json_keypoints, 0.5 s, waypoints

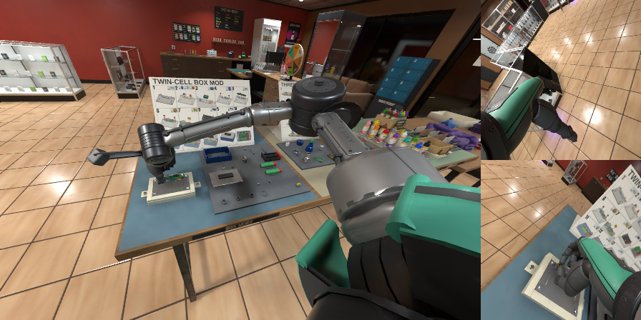R 558 -131 36, 6 -1 -100, 97 -24 6, 0, tips 17 35 106, 19 55 108, 6 44 72, -10 40 64, -22 39 57. L 477 359 298, 0 0 -100, -85 -53 0, 96, tips 15 12 123, 21 -106 124, 4 -106 125, -13 -107 122, -28 -104 102. Base. Head -40 30. Camera 130 -59 399, 59 -56 -59, -64 -76 9
{"right": {"points": [550.8, -130.0, 155.8, 548.5, -128.7, 35.4, 567.9, -133.6, 36.6], "thumb": [16.7, 35.5, 106.0], "index": [18.7, 55.3, 107.7], "middle": [6.2, 43.5, 71.8], "ring": [-9.8, 40.1, 63.7], "little": [-21.5, 39.3, 57.2]}, "left": {"points": [476.9, 359.3, 417.6, 427.9, 328.5, 297.6, 526.2, 390.0, 297.7], "thumb": [15.1, 12.0, 123.1], "index": [21.1, -105.7, 124.2], "middle": [4.0, -106.2, 125.3], "ring": [-12.5, -106.9, 121.5], "little": [-28.1, -104.4, 102.2]}, "base": [0.0, 0.0, 0.000], "head": [-0.704, 0.522]}

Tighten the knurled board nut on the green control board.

{"right": {"points": [550.5, -127.4, 154.9, 548.8, -125.3, 34.5, 565.5, -136.3, 35.8], "thumb": [18.1, 41.3, 103.2], "index": [19.8, 48.1, 103.9], "middle": [6.3, 43.5, 70.6], "ring": [-9.7, 40.9, 62.0], "little": [-21.3, 39.3, 57.1]}, "left": {"points": [477.1, 359.6, 417.4, 428.1, 328.9, 297.4, 526.5, 390.4, 297.5]}}
